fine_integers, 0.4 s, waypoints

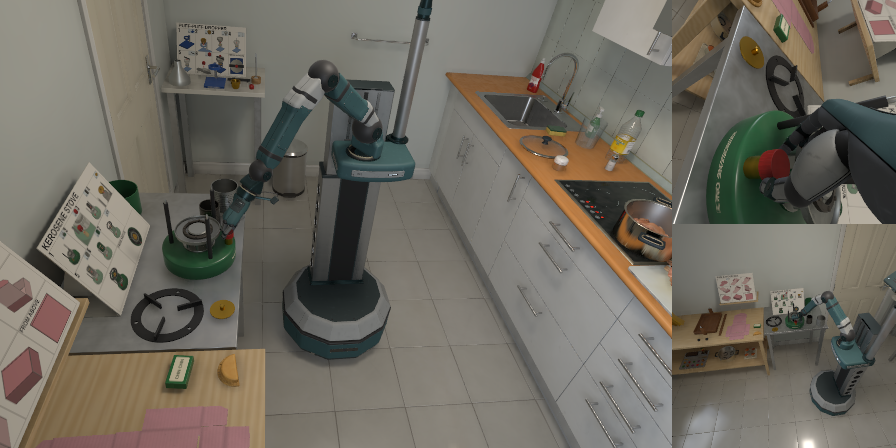R 389 -508 106, -18 -29 -94, 85 -53 0, 19, tips 14 23 124, 15 68 125, 6 45 63. Base. Camera 1567 -424 1070, -77 18 -61, 15 98 10
38935,-50848,10582,25728,14227,-4556,1860,1433,2251,12415,1466,6753,12509,634,4469,6280,0,0,0

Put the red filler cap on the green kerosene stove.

38949,-50864,9329,25723,14176,-4596,311,1537,3770,12103,1753,5318,12137,635,4471,6272,-11,0,-6
